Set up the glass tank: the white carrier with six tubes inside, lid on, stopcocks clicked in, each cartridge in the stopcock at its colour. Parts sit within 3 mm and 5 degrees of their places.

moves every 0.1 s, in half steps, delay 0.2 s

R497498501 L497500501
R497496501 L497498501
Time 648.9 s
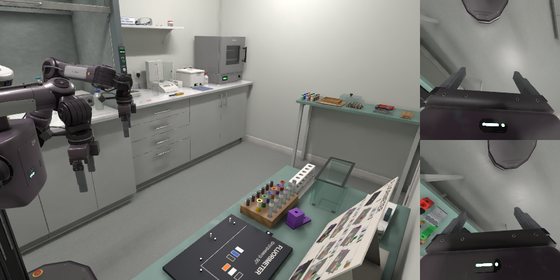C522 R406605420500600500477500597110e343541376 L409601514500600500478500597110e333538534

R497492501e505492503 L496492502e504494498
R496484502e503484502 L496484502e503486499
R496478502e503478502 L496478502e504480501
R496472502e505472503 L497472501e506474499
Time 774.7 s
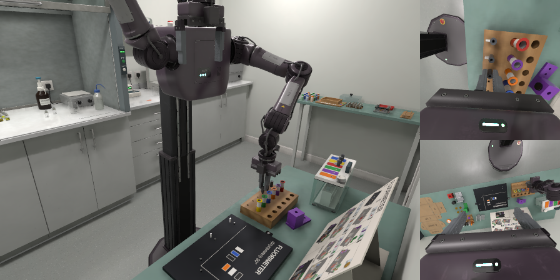C522 R493516419500600500574500568110e424452452 L556643474500600500574500432012e593535526

L518428505
L537442505500498500500
L565454506
L590458508500496500500
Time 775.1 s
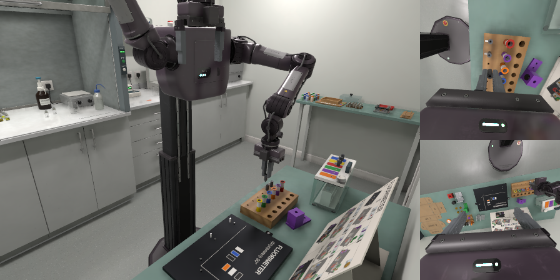C522 R493516419500600500574500568110e424452452 L560628474500600500574500433012e597527529

L601464510
L603468510500496500500
L605472511e512474529
L603474510501496498500e507474522
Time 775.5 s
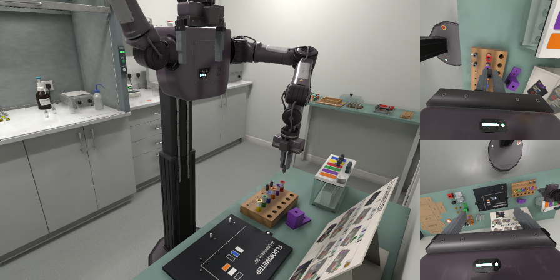C522 R493516419500600500574500568110e424452452 L581620475500600500576500435012e601520540

L603476510
L603476510500496500500
L605480511
L603484510498496499500
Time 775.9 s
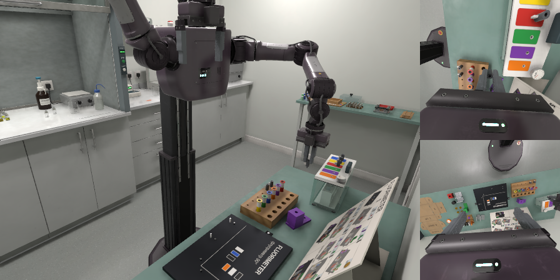C522 R493516419500600500574500568110e424452453 L605615477500600501578501437012e603516545

L597492508
L586502508499498497500
L554514504501498498500
L522520503
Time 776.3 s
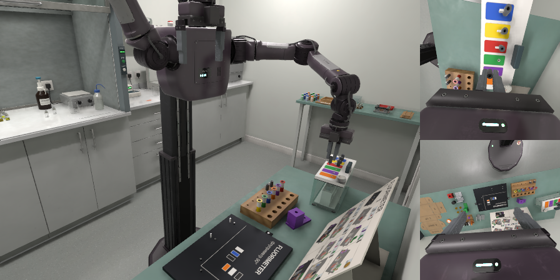C522 R493516419500600500574500568110e424452453 L627613479500600500579500439012e603516544

L503512502
hold
L496498502
hold
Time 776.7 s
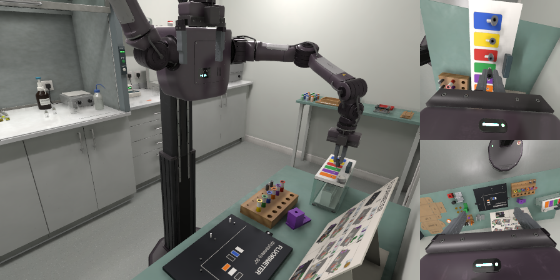C522 R493516419500600500574500568110e424452453 L630616479500600501579500439012e602517542

L499500502
L499504502
L496506502
L496508502
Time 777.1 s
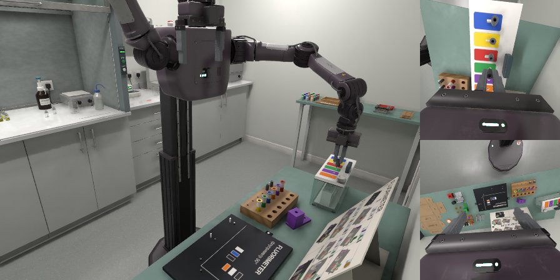C522 R493516419500600500574500568110e424452453 L630617479500600501579500439012e602518542

L497512501
L499516502
L498520503
L498524503
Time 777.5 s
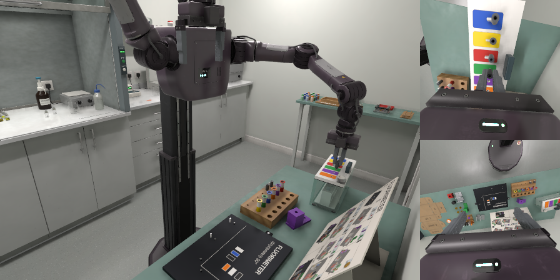C522 R493516419500600500574500568110e424452453 L630620479500600501579500439012e602519541

L498530503e494514484
L498532503500500500500e494512487
L498528503
L498518503
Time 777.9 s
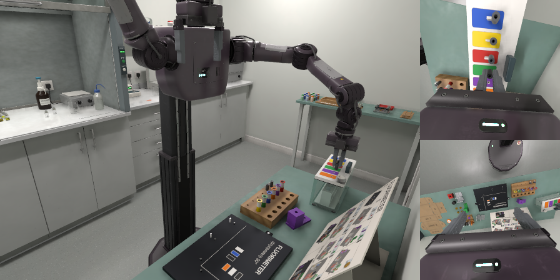C522 R492516420500600500574500568110e425452452 L630621479501600499579499439012e601520540

L497508505501500503510
L497504505
hold
hold
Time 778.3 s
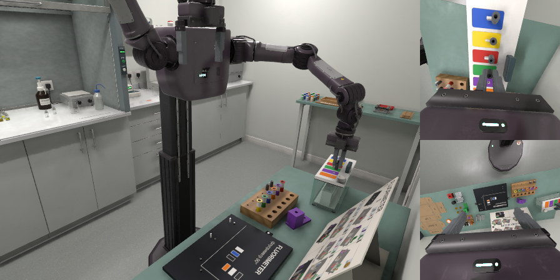C522 R494516419500600500574500568110e425452452 L630621479500600500579500439012e602519540

hold
hold
hold
L498502503
hold
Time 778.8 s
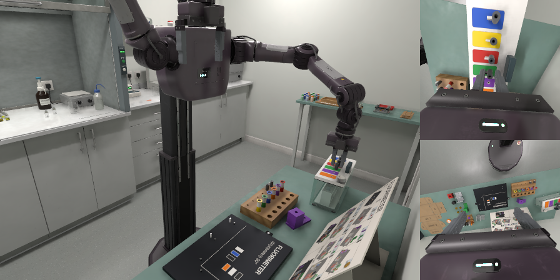C522 R493516419500600500574500568110e424452452 L630621479500600500579500439022e602519541

hold
L498486503
L498470503
L492458502
L479458503
L450474503501502498500
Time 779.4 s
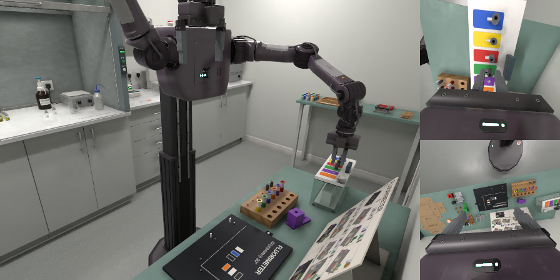C522 R493516419500600500574500568110e424452453 L630618479500600500579500439022e602518542

L421496504501504498500
L405514503500504500500
L401522502e503508499
L398528503500504500500
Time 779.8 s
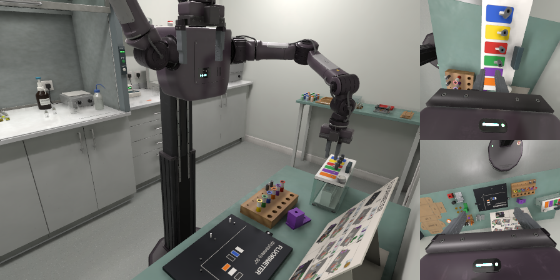C522 R493516420500600500574500568110e424452453 L617614480501600500578500438022e603516547

L398530503
L398532503499504502500
L400534504500504500500
L402536503500504500500
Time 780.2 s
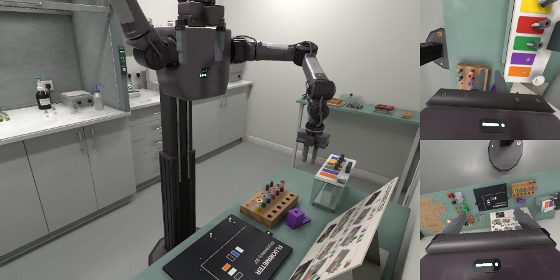C522 R493516419500600500574500568110e424452452 L595620480501600500577500436022e603519546

L402536503500504500500
L407538504500504500500e484526459
L417538503
L440532504500502500500
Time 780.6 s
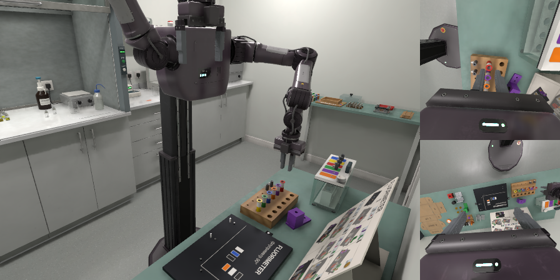C522 R493516419500600500574500568110e424452452 L573628480501600500575499434022e600525538

L465524503
L486514503
hold
hold
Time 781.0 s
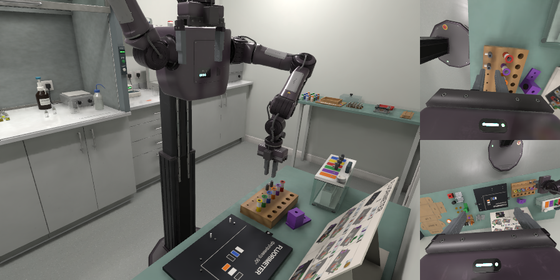C522 R493516419500600500574500568110e424452452 L562635480501600500574499433022e598530534

L501498503
L499500502
L499508502
L499520502
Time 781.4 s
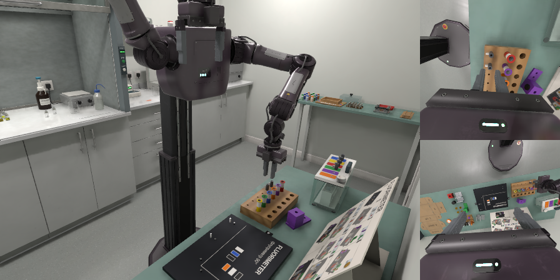C522 R493516419500600500574500568110e424452452 L562635480501600500574499433022e598530534

L501536503
L501546503499500502500
L501540503
L500526500500500500485
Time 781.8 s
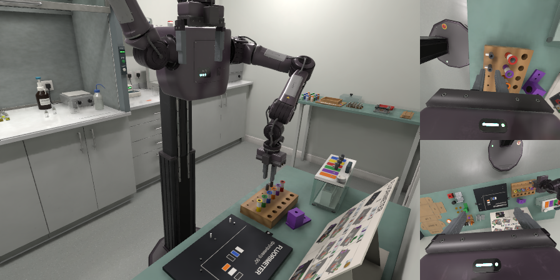C522 R493516419500600500574500568110e424452452 L562641480501600500574500433022e597534533

L499514502
L499506502
L499502502
hold
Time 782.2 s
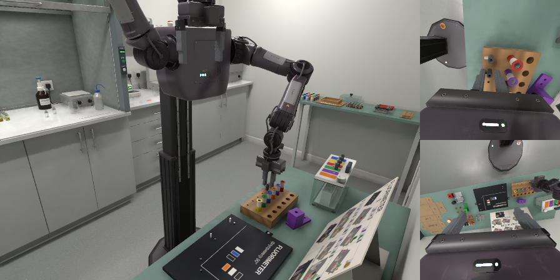C522 R493516419500600500574500568110e424452452 L562647480500600500574500433014e596536532

hold
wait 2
L499484504
L499464504
L499438502e513464506
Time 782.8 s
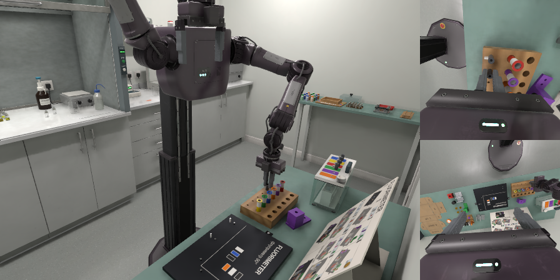C522 R493516419500600500574500568110e424452452 L562647480500600500574500433012e596536532

L502420501e515454507
L519424500e515458514
L540438497e514460519
L568448491500498500500
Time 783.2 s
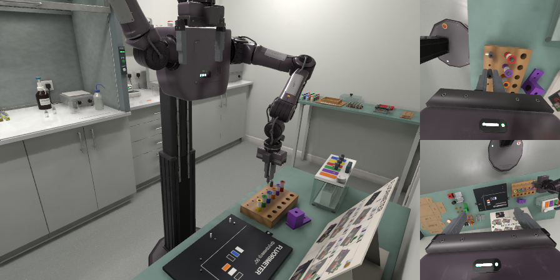C522 R493516419500600500574500568110e424452452 L563632480500600500574500433012e599527535

L589456488500496500500
L600462489500496500500
L603466488500496500500
L602470490500496500500
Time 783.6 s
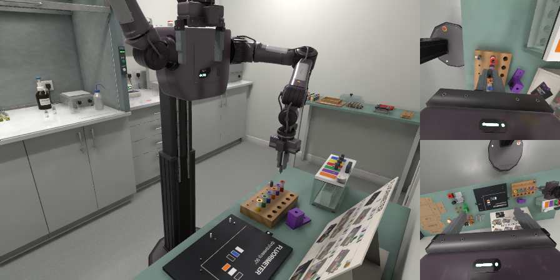C522 R493516419500600500574500568110e424452452 L576623478500600500575500434012e601522540

L600472489500496500500
L603474488500496500500e499482487
L604478487498496499500
L597488487499496497500
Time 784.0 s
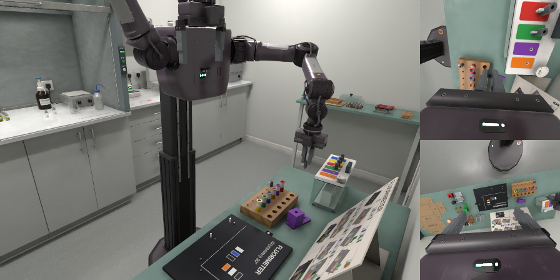C522 R493516419500600500574500568110e424452452 L599616475499600500577501436012e602518543

L586498489501496498500
L555512495
L524520499498498499500
L506514502
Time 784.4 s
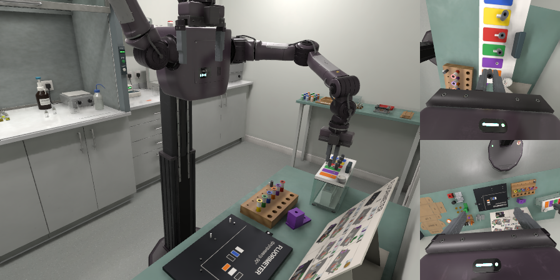C522 R493516419500600500574500568110e424452452 L621613472499600501579501438012e601516538

hold
hold
hold
L499502502
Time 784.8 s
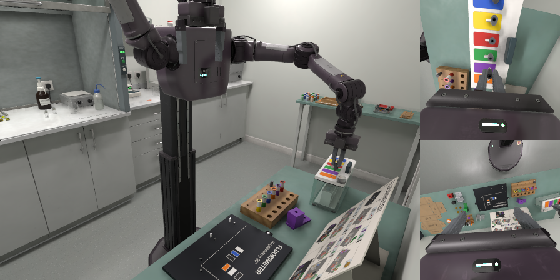C522 R493516419500600500574500568110e424452452 L625616472500600500579500439012e600518536

L496506502
L496510502
L498512503
L498518503
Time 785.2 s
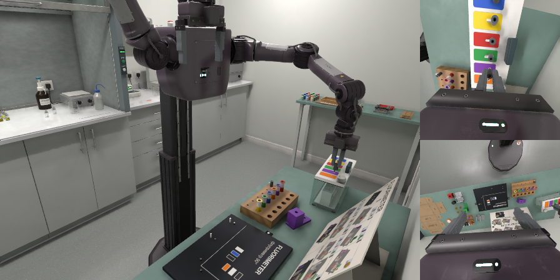C522 R493516419500600500574500568110e424452452 L625617472500600500579500439012e600518536

L498522503
L498524503
L498530503
L498532503
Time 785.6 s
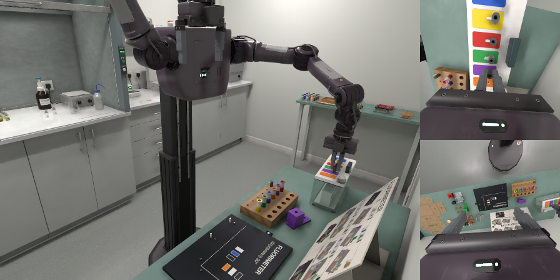C522 R493516420500600500574500568110e424452452 L625620472500600500579500439012e600520535

L498528503
L499518504
L499506504502500501510
L498504506
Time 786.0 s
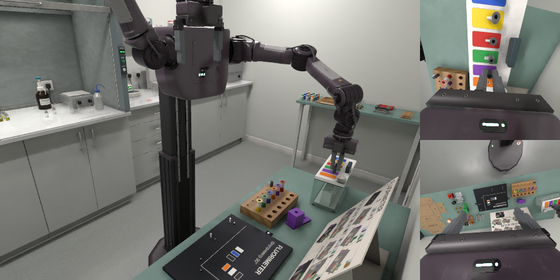C522 R492516420500600500574500568110e425452452 L624621472500600499580499439012e600521535

hold
L497504505
hold
hold
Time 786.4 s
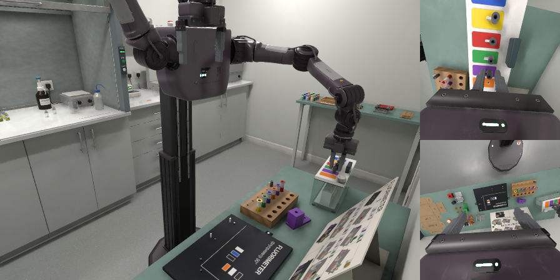C522 R493516419500600500574500568110e425452452 L625621472500600500580500439022e600521535

hold
hold
L495486504
L495470504
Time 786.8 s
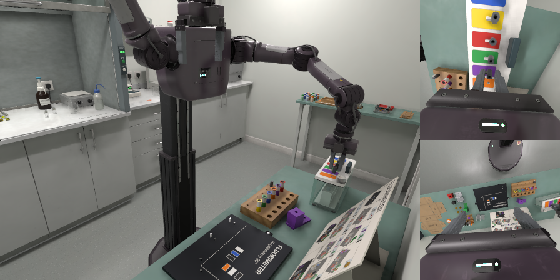C522 R493516419500600500574500568110e424452452 L625621472500600500580500439022e600521535

L488460504
L473464509500502500500e504476512
L443484518500504500500
L417504525500504500500
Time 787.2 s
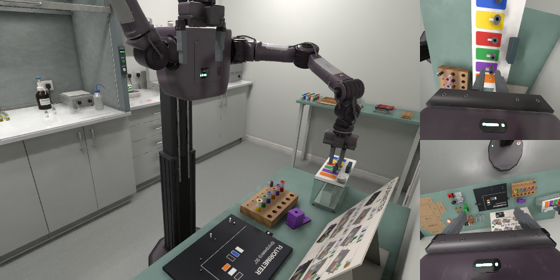C522 R493516419500600500574500568110e424452452 L622614473500600500579500439022e601516539

L406520527500504500500
L403528528500504500500
L403534528500504500500
L404536526500504500500e499518502
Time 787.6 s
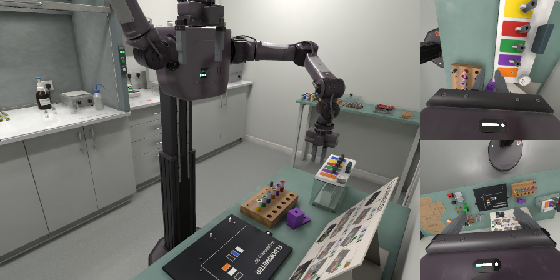C522 R493516419500600500574500568110e424452452 L605617477500600500577500437022e603517545

L404538526502504501500e497520491
L404540526502504501500e496524488
L409542527500504500500e494528484
L418540523499504502500
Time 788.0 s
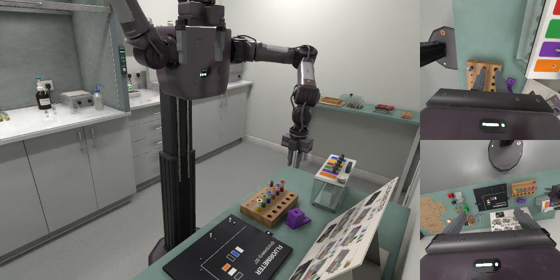C522 R493516419500600500574500568110e424452452 L581627484500600501575500434022e603523545

L441536517
L467528510500502500500
L487514506
hold
